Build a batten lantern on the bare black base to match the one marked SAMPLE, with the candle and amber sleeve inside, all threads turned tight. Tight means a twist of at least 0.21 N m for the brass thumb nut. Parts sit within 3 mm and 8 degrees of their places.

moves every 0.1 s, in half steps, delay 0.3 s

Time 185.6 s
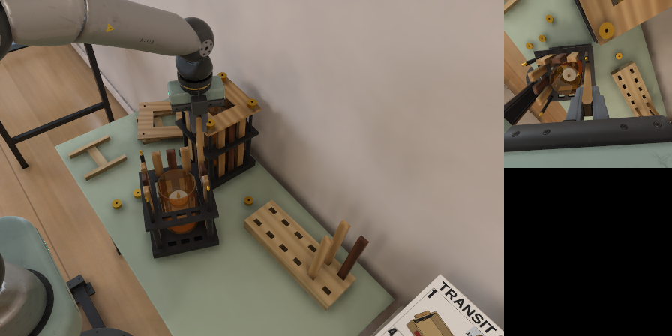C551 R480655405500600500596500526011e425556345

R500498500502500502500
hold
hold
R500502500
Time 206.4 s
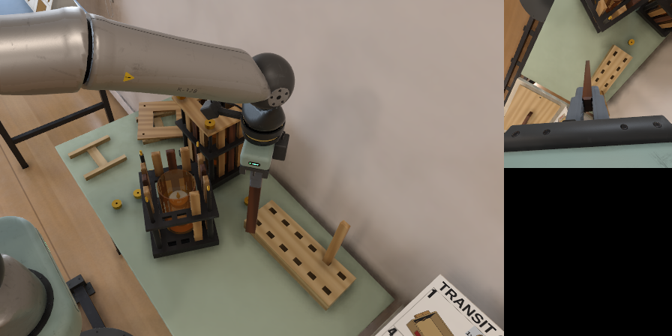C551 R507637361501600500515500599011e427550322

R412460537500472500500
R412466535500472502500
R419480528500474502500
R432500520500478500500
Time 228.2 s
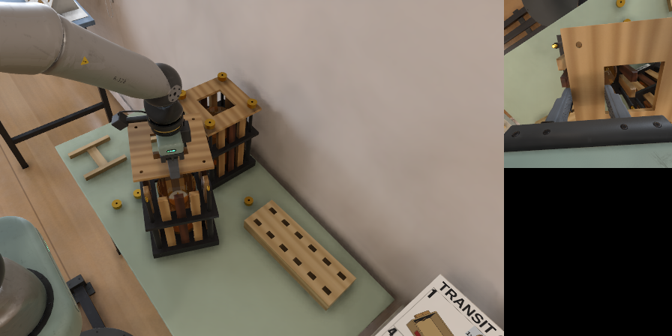C551 R467668387500600500473500596049e424551332

hold
hold
R504504485
R509510466
R514512458
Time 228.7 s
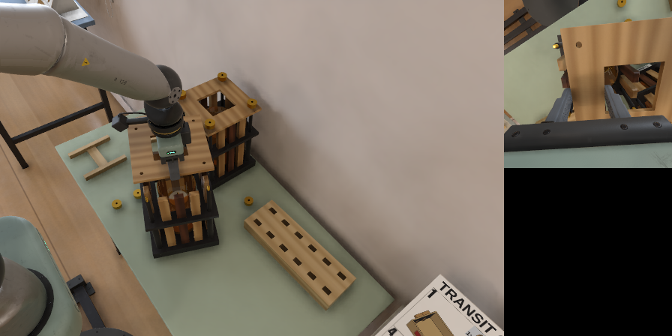C551 R466668387500600500473500596049e424551332

R512514460
R508516473
R502518488
R502516498
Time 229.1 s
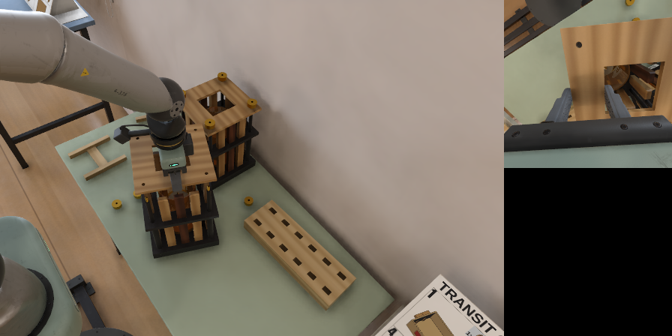C551 R469671379500600500473500596049e424550329

R500514500
R500514500
R500514500
R500516500
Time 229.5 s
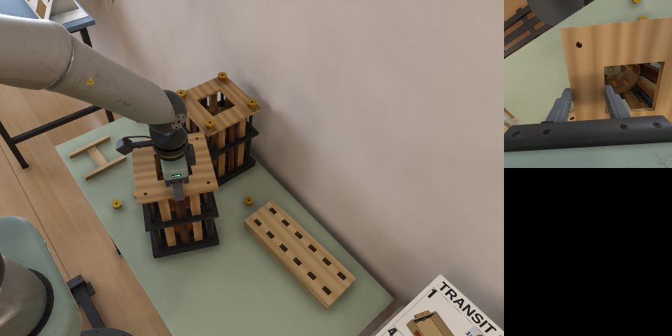C551 R469675377500600500473500596049e426551330

R498516500
hold
R500502500
hold
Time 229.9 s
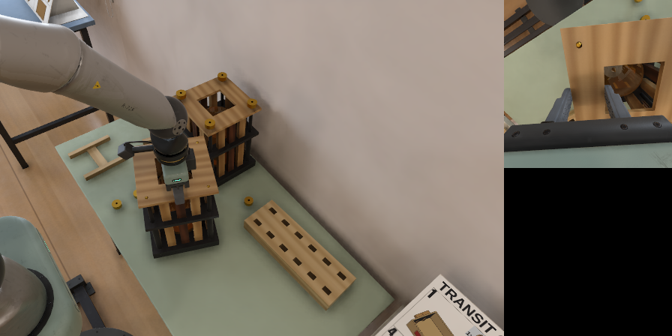C551 R469678377500600500473500596049e428552332

hold
hold
R500500500
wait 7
R500500500500500500513
hold
hold
hold
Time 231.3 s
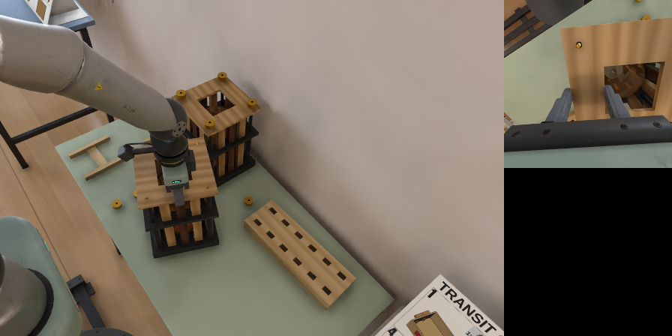C551 R469678377500600500474500596058e429552332

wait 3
R500488500
R500472502500500500484
R491460505500498500500
R477454511500494500500
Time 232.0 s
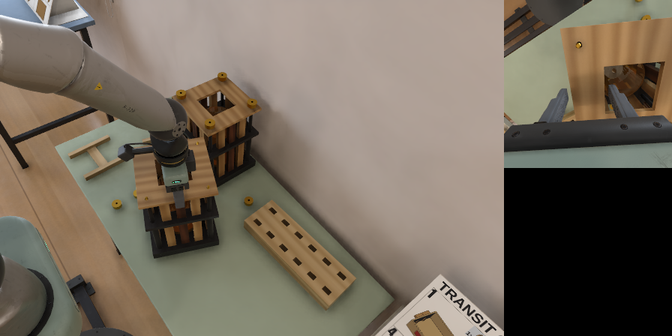C551 R469677377500600500473500596062e428552331

R455462525500486500500
R431478538500478502500
R418492544498474502500
R412500547500472500500
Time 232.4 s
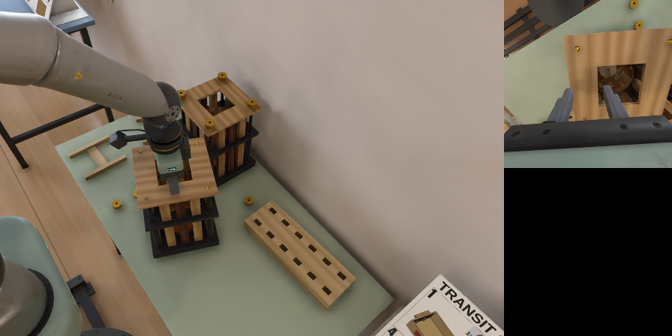C551 R462668381501600500466500594046e421549328

R412502547500472500500
R412502547500472500500
R414512545500474500500
R419526542500476500500
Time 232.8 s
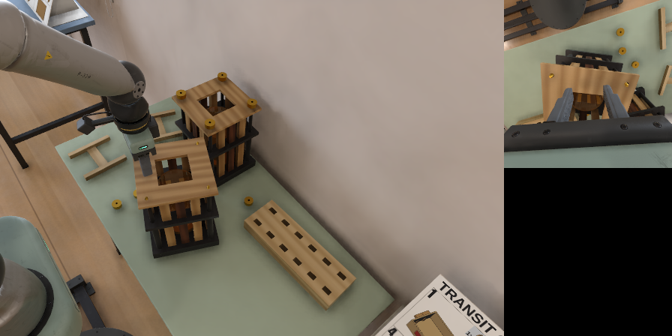C551 R445668390500600500449500586046e416548330

R435548536500480502500
R451572527500484502500
R464588517500488500500
R472596514502492500500
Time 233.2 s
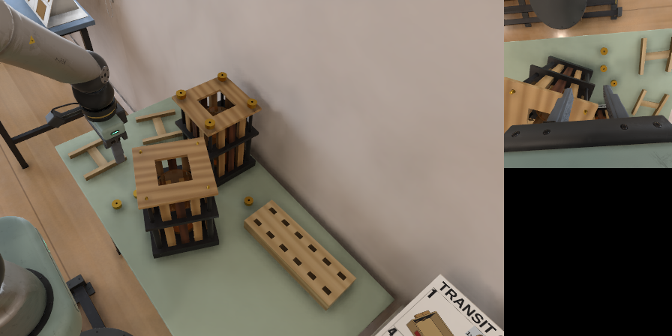C551 R428674400500600500434501575046e416550337

R479598511502494500500
R483598509500494500500
R485596508
R487598508502496500500
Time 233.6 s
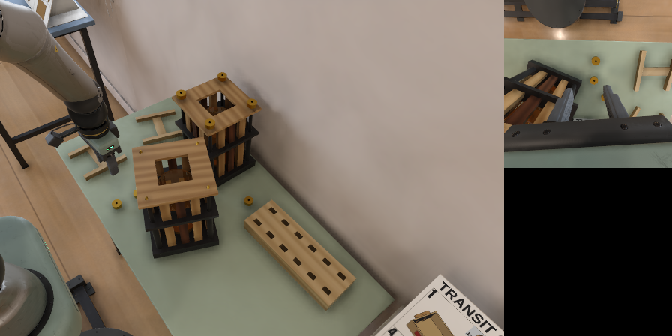C551 R421695403500600500429501570046e421559355

R489596506502496500500
R489594506500496500500
R491578505
R492556503502498500500
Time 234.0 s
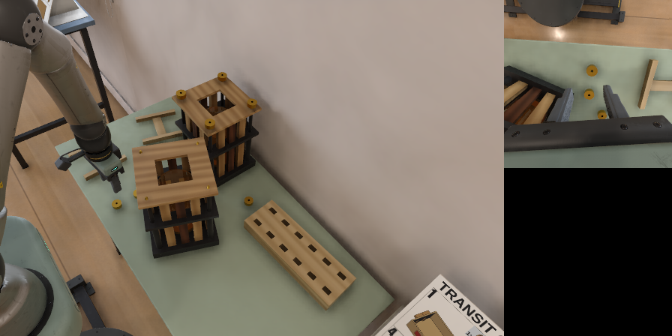C551 R418717405500600500427500568046e420573374

R496532503
hold
hold
hold
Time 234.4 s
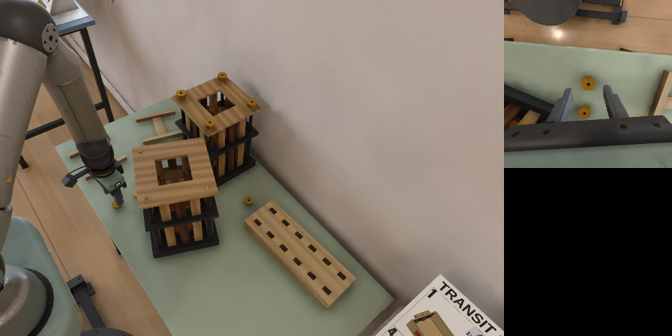C551 R416730406500600500425500567046e417583384

R500504500
R500522498
R500538498
R500542500
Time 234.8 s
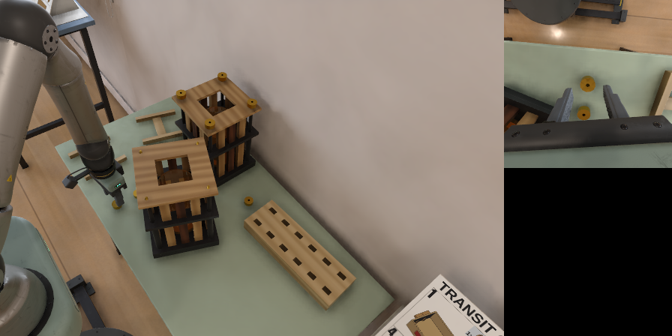C551 R416731406500600500425500567046e417584384

R500536500
R500520500
hold
R500500500
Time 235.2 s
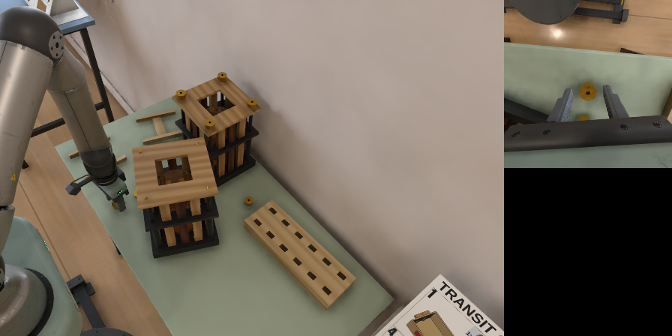C551 R416739405500600500425500567046e416591389

R500500500500500500472
hold
hold
hold
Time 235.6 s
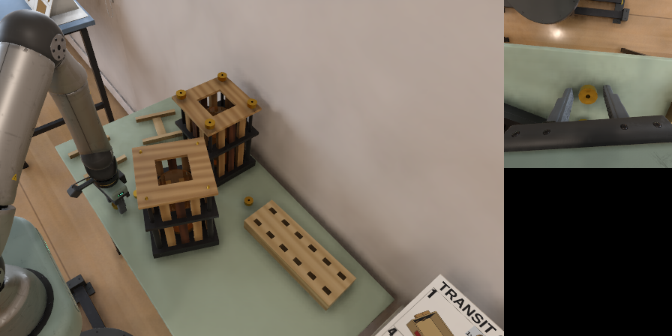C551 R416740405500600500425500567028e416592390

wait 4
R500496500
R500482500
R500462498
R499442494500496500500
R500428486498492500500
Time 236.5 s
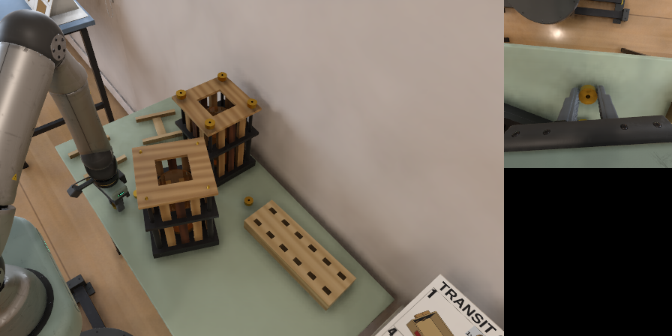C551 R416739405500600500425500567027e416590389

R503418467498484500500
R507412452500476500500
R510412444500474500500e529424409
R514414441498472500500e534430400
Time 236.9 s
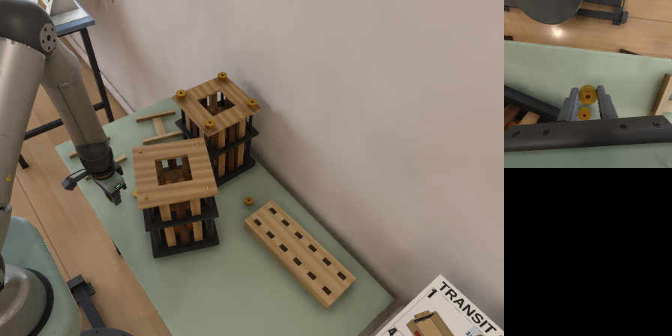C551 R416725403500600500422500563027e418576378

R520416443498470500500e528436391
R524416444500470502500e521442384
R533414449500470502500e509446379
R537414452498470500500e489454382
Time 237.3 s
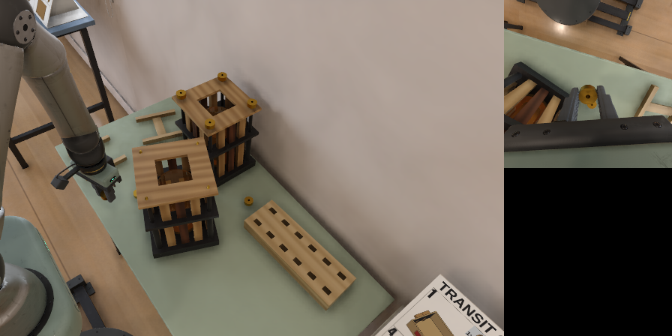C551 R419705391501600500411500545027e423560356

R542416457498472500500
R549416462498470500500
R554422470498468500500
R559432475500468500500
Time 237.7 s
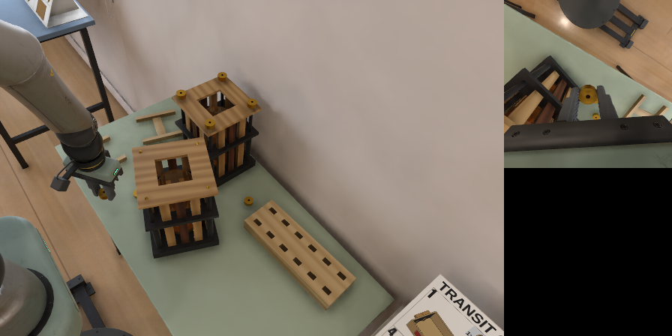C551 R426686379501600500403500523027e420549329

R566454480500466502500
R566476484500466500500
R555496492500474500500
R538506496500478500500
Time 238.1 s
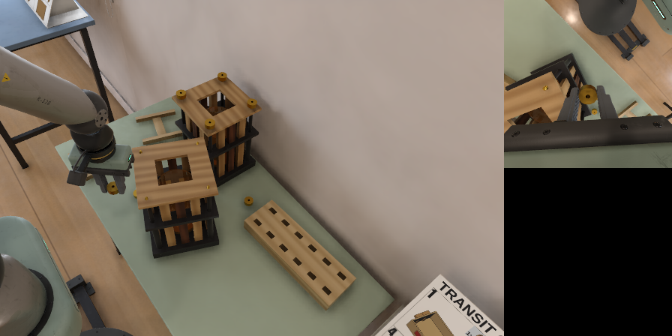C551 R439670372500600500400500499027e408546318

R520506497500462498500
R506502499500438498500
R498500500500416500500
R500500502500402500500
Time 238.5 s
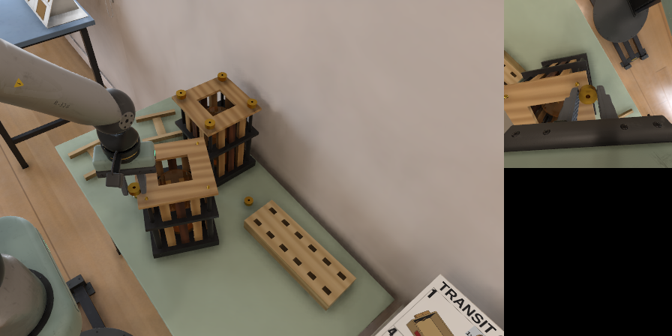C551 R449670370500600500403500477027e413546318

R500498500500396500500
R500498500500394500500
R500500500500396500500
R500500500500404500500
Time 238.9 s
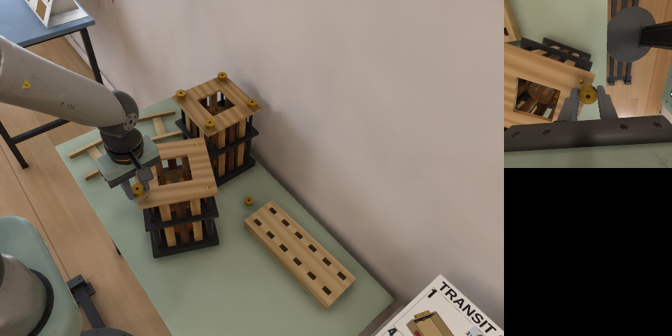C551 R449670371500600500438500421027e414546318

R500500500500440500500
R500500500500478500500
hold
hold
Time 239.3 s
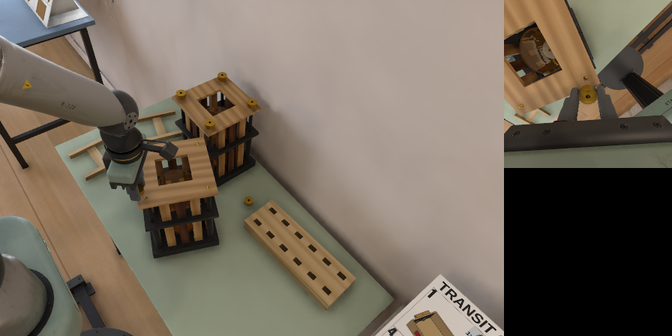C551 R449669370500600500507500400027e414546318

R506506501
R512510502
R516512502
R514510500
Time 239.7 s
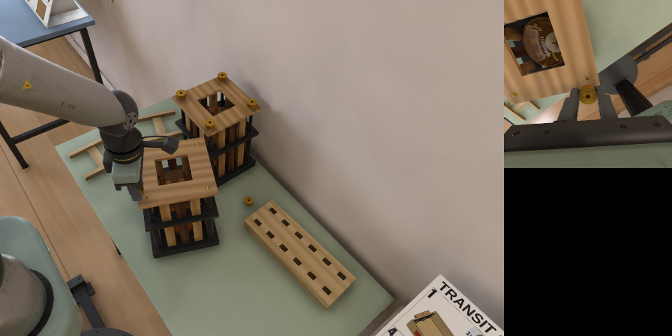C551 R450670370500600500511500401027e415546318

R508508499
R502508500
R498508500
R500508500
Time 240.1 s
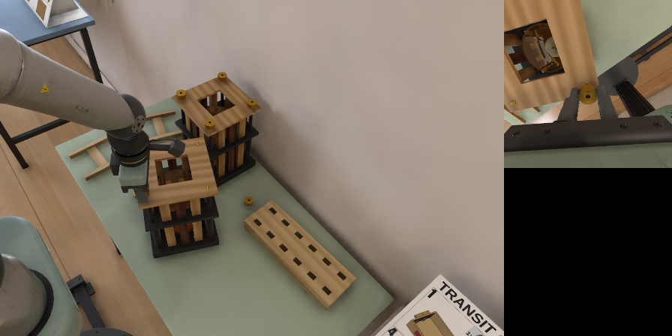C551 R453672371500600500511500401027e420548318

R500508500
R500508500500506500500
R498506498500530500500
R498502498500560500500
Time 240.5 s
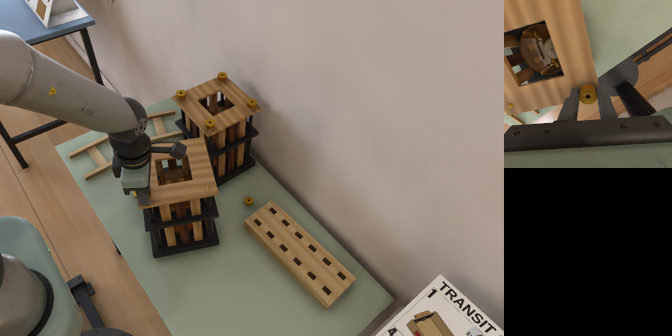C551 R453674371500600500511500401027e422548319

R498502498500584500500
R498502498500594500500
R498502498500576500500
R498502498500550500500
